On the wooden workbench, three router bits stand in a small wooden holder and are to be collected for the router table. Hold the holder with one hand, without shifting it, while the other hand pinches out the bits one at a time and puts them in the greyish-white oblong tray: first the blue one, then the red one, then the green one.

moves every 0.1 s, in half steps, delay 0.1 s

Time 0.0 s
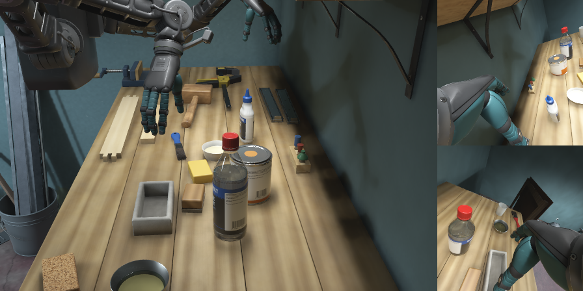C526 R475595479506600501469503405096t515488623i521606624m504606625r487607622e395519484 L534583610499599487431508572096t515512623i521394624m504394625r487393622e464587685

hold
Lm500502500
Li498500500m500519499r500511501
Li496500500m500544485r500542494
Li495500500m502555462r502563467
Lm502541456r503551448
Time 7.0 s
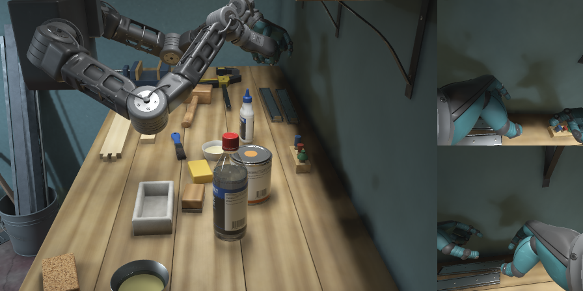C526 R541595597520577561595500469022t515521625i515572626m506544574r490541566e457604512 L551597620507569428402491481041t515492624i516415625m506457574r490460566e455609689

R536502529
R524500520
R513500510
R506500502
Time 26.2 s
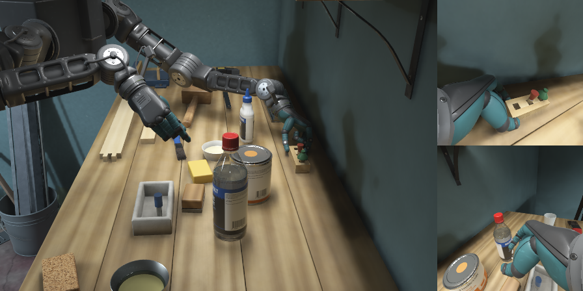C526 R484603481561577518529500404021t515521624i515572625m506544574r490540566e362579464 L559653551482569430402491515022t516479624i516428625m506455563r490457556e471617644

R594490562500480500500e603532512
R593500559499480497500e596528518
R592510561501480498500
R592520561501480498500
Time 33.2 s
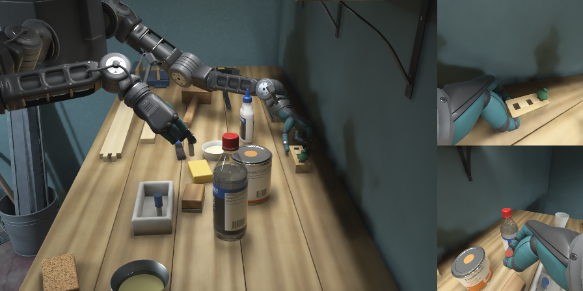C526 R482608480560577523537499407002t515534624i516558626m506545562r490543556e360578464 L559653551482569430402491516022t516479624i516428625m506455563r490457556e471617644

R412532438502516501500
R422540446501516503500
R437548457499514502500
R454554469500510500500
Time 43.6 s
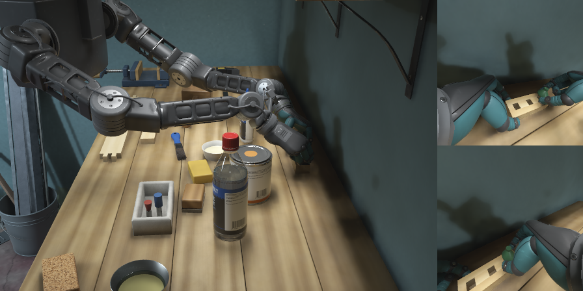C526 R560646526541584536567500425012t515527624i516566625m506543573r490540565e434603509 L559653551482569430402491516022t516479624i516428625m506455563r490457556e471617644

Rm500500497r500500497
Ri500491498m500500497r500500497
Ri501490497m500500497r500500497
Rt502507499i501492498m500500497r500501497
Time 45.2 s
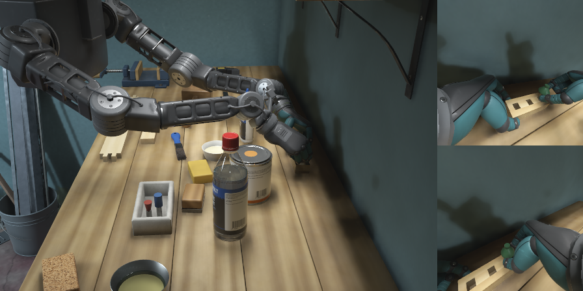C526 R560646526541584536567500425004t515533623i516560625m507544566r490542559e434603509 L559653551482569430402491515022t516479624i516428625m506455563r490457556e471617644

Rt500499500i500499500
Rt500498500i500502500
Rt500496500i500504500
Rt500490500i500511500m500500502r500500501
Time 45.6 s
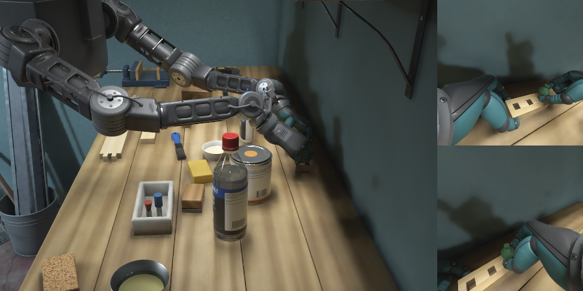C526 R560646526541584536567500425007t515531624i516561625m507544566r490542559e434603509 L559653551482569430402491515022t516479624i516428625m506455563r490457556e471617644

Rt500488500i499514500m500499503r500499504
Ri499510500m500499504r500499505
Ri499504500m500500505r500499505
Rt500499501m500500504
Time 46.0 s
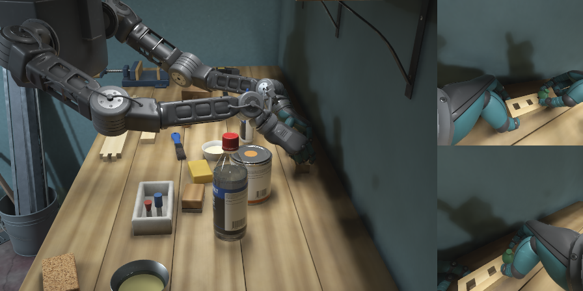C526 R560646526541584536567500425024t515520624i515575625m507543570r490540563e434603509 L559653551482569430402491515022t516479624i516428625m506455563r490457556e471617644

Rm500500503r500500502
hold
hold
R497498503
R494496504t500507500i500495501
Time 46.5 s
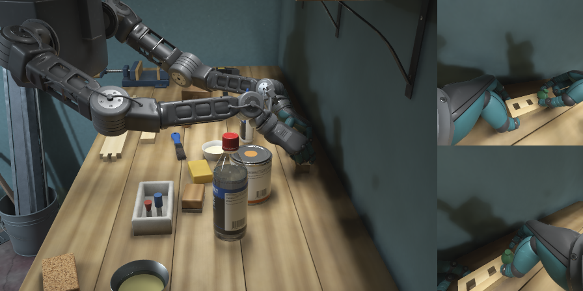C526 R560646526541584536567500425025t515519625i515575625m507543574r490540566e434603509 L559653551482569430402491515022t516479624i516428625m506455563r490457556e471617644

R494496504t500513500i500489501
Rt500513499i500488500
Rt500506500
R500500500t500504498i501494498
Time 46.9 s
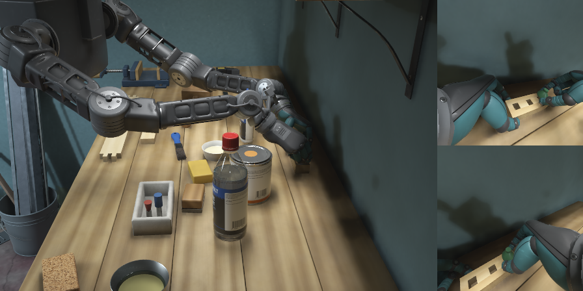C526 R559645527541584536567500425014t515527625i515568626m507543574r490540566e434603508 L559653551482569430402491515022t516479624i516428625m506455563r490457556e471617644

Rt501508497i502490497m500500497r500500497
Rt501512496i502489496
Rm500500497r500500497
Rt501513497i501489497m500500497r500500497
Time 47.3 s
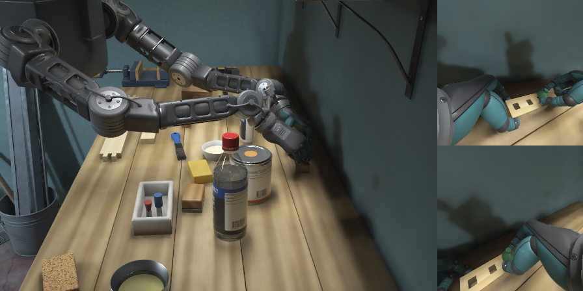C526 R559645527541584536567500425013t515527624i515567625m507543572r490540563e434603508 L559653551482569430402491515022t516479624i516428625m506455563r490457556e471617644

Rm500500497
Rt502513497m500500497r500500497
hold
R500492500i502488497m500500497r500501497
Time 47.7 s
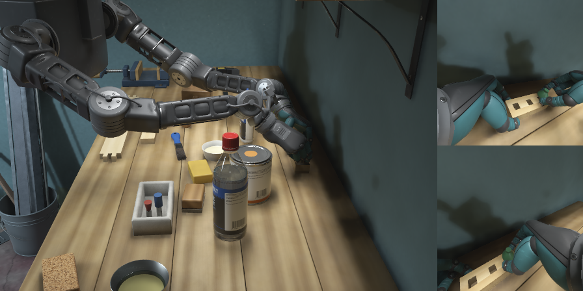C526 R559645527541584536567500425013t515528624i515567625m507543568r490540560e434603508 L559653551482569430402491515022t516479624i516428625m506455563r490457556e471617644

R500480500
R501462498
R501446498500502500500t501512497m500501498r500501498e501474485
R493428497500506500500
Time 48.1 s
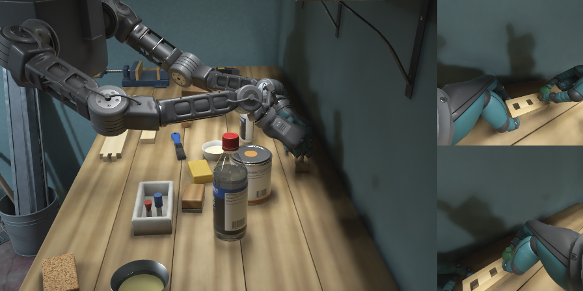C526 R559640527541584536567500425013t515528624i515567625m507543565r490541557e434602507 L559653551482569430402491515022t516479624i516428625m506455563r490457556e471617644

R483412494500512500500
R465408484500518500500m500501499r500501500
R445412476500520500500
R428426466500522500500
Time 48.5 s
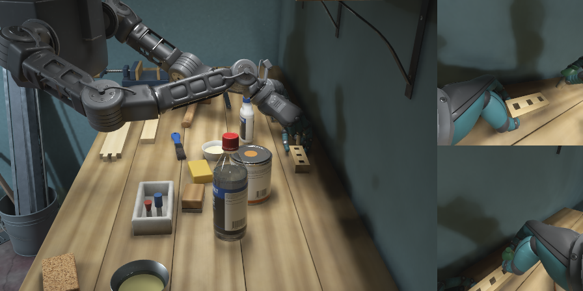C526 R554623525544584532559500419014t515528624i515567625m507545563r490543556e433597502 L559653551482569430402491515022t516479624i516428625m506455563r490457556e471617644

R413444460500522500500e451494438
R405460457500522500500e444492435
R400472455500522500500
R398482454501522503500
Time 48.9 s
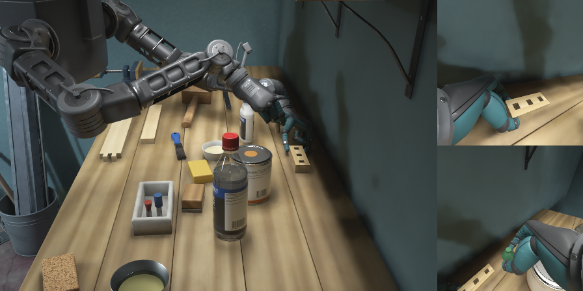C526 R537612516549583525546499411014t515528624i515567625m507545563r490543556e423595490 L559653551482569430402491516022t516479624i516428625m506455563r490457556e471617644

R396488453501522503500
R396490453499522502500
R396496453499522502500
R398498454500522500500e426492459
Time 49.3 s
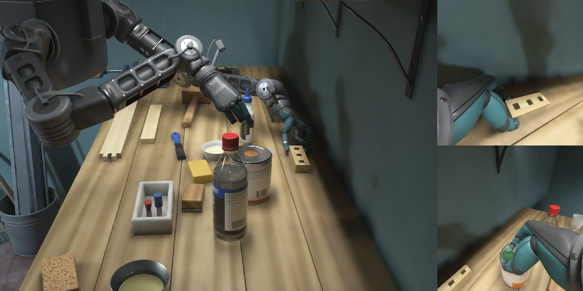C526 R516609507552584517532499405014t515528624i515567625m507545563r490543556e410595479 L559653551482569430402491516022t516479624i516428625m506455563r490457556e471617644

R398504454502522501500e420486458
R396508453502524501500
R397512451501524503500
R398518454499522502500
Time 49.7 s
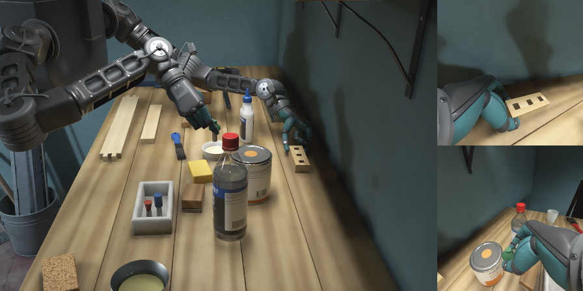C526 R495609497555583509516500401014t515528624i515567625m507545563r490543556e393593471 L559653551482569430402491516022t516479624i516428625m506455563r490457556e471617644

R398522454499522502500
R401528455499522502500
R407534458502522501500
R418544462502520501500
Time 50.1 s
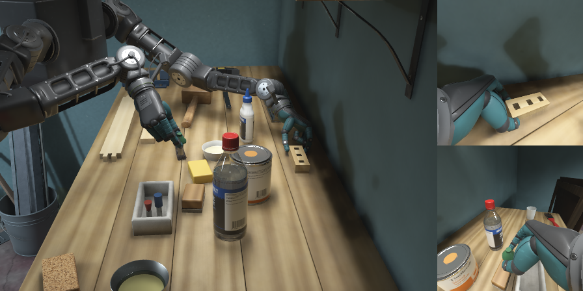C526 R475614488555584500501500400014t515528624i515567625m507545563r490543556e375589466 L559653551482569430402491516022t516479624i516428625m506455563r490457556e471617644

R432552470500518500500
R452556479499516502500
R470554488499512502500
R486546492500508500500
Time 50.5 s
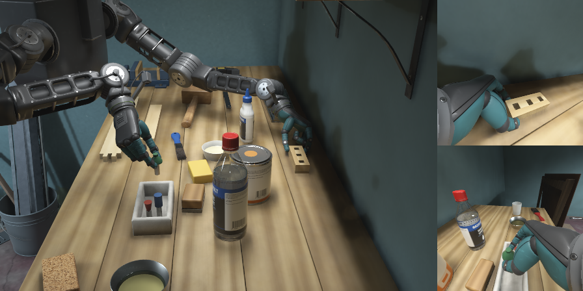C526 R463624482554584494489500401014t515528624i515567625m507545563r490543556e362584465 L559653551482569430402491516022t516479624i516428625m506455563r490457556e471617644

R493538497500504500500
R498524499
R500510500
hold
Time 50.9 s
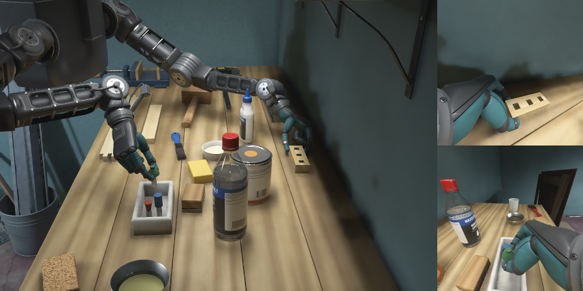C526 R461631481554584492486500401014t515528624i515567625m507545563r490543556e361586465 L559653551482569430402491515022t516479624i516428625m506455563r490457556e471617644

hold
R500500500
R500502500
R501514498
R501526498
R500536500
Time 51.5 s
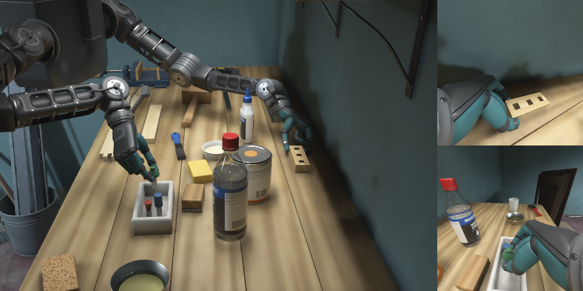C526 R461632481554584492486500401014t515528624i515567625m507545563r490543556e361586465 L559653551482569430402491515022t516479624i516428625m506455563r490457556e471617644

R500536500
R500536500
R500532500
R500526500
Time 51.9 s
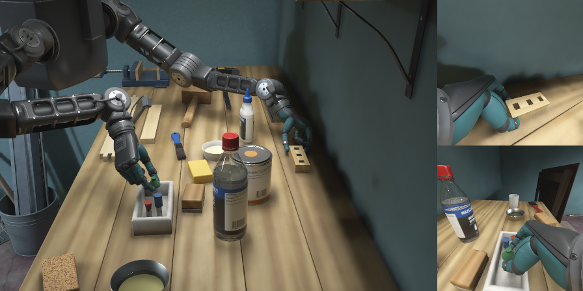C526 R461640481554584492486500401014t515528624i515567625m507545563r490543556e361588465 L559653551482569430402491515022t516479624i516428625m506455563r490457556e471617644

R500522500
R500516500
R500512500t501509498i501491498e504498500
Rt500503499i500497499
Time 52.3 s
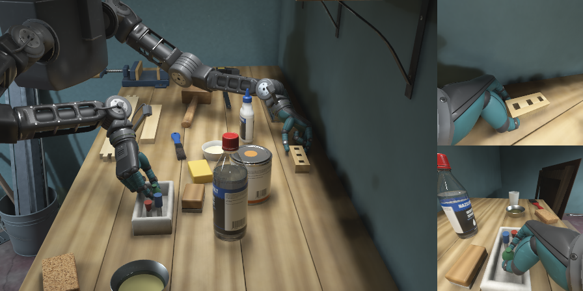C526 R461644481554584492486500401014t515528624i515567625m507545563r490543556e362590466 L559653551482569430402491515022t516479624i516428625m506455563r490457556e471617644

R501502498t500499500i500501500
Rt500497500i500503500
Rt500496500i500504500
hold
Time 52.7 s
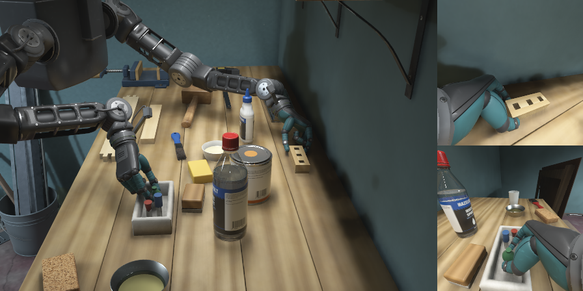C526 R461645481554584492486500401017t515526624i515569625m507545563r490543556e362590466 L559653551482569430402491515022t516479624i516428625m506455563r490457556e471617644

Rt500497500m500499502r500499501
Rm500499505r500499505
Rm500498507r500499505
Rm499499507r500499505
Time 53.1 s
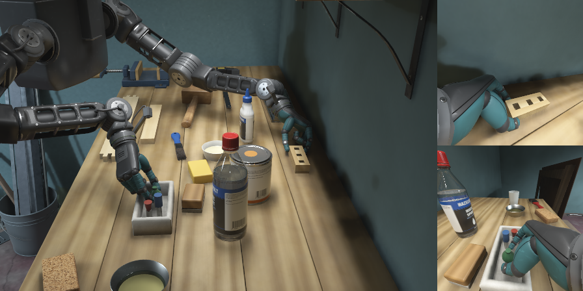C526 R461645481554584492486500401021t515522624i515572625m507544565r490542558e362590466 L559653551482569430402491515022t516479624i516428625m506455563r490457556e471617644

Rm499500506r500499505
Rm500500502r500499504
Rm500500502r500499503
hold
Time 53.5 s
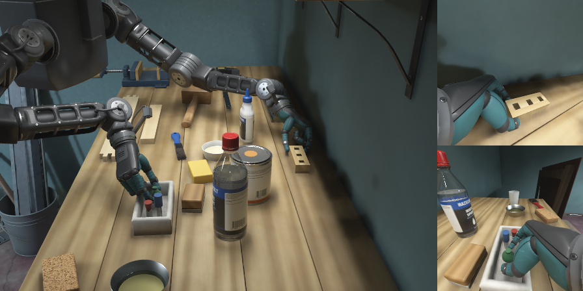C526 R461645481554584492486500401021t515522624i515573625m506543573r490541564e362590466 L559653551482569430402491515022t516479624i516428625m506455563r490457556e471617644

R500492500 Lt501492499i501509499
R500480500 Lt500501500i500501500
R501464498m500501501 Lt500502500i500498500
R503450497 Lt500504500i500496500
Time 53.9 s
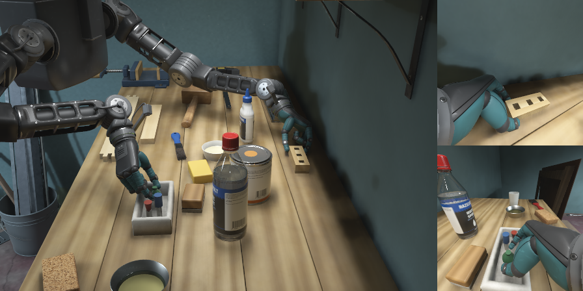C526 R461643481554584492486500401021t515522624i515573625m506543573r490540566e362589465 L559653551482569430402491515024t516480624i515427625m506455563r490457556e471617644

R510436495 Lt500508500i500491500m500501503r500501502
R523424492 Lm500501506r500501505
R531420486 L502492501m500500507r500502506
R534424485 L501478503m500500506r500502506
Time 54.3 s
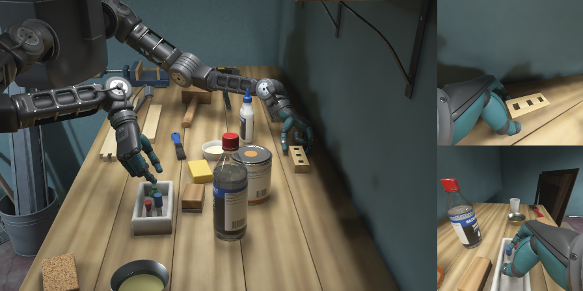C526 R464629480554584492486500401021t515522624i515573625m506544574r490540566e362586465 L559653551482569430402491515035t515488624i515419625m506457567r490458559e471617644

R531434486 L500458504m500500505r500501505
R528444487 L500440506m500500504
R525456490 L500426504
R518468492 L500416500r500500501
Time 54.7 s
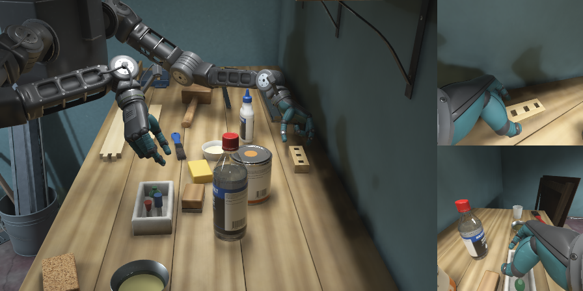C526 R470616477554584492486500401021t515522624i515573625m506544574r490540566e367586465 L559644552483569430402491515037t516489624i515418625m506456573r490460565e472617646

R510480495 L499418497
R505490498 L499426497
L499442497t499500500
L499454497
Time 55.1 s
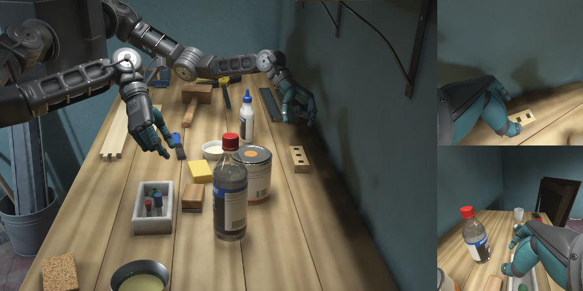C526 R472613476554584492486500401021t515522624i515573625m506544574r490540566e370587465 L559628551482569430402491515037t516489624i515418625m506456574r490460566e475613647

L499472497
hold
hold
L500500500
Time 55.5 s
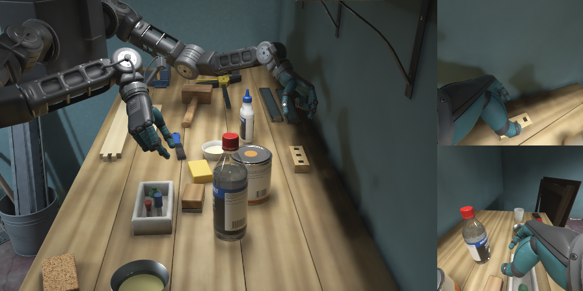C526 R472613476554584492486500401021t515522624i515573625m506544574r490540566e370587465 L559623551482569430402491515037t515489624i515418625m506456574r490460566e476611646

hold
hold
hold
hold
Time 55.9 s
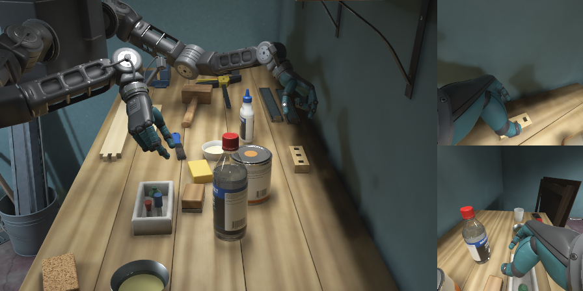C526 R472613476554584492486500401021t515522624i515573625m506544574r490540566e370587465 L559623551482569430402491515037t515489624i515418625m506456574r490460566e476611646

hold
hold
hold
hold
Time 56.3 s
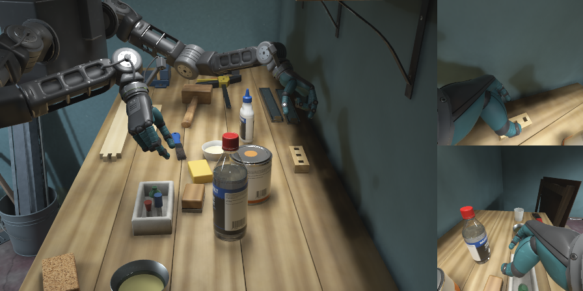C526 R472613476554584492486500401021t515522624i515573625m506544574r490540566e370587465 L559623551482569430402491515037t515489624i515418625m506456574r490460566e476611646

done
